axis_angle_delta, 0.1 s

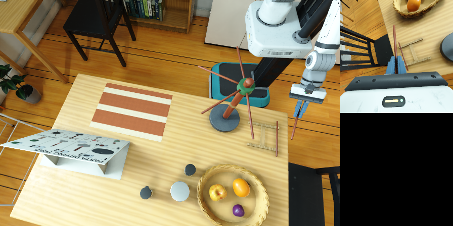R 47 612 968, -1 61 -79, 89 -36 -29, 7. Base. Camera 552 942 1719, 4 -38 -93, -100 -6 -2

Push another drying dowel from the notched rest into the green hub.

position: 0.1 -0.3 1.2; rotation: -0.54 0.34 -0.77 1.5; gripper: 0.0
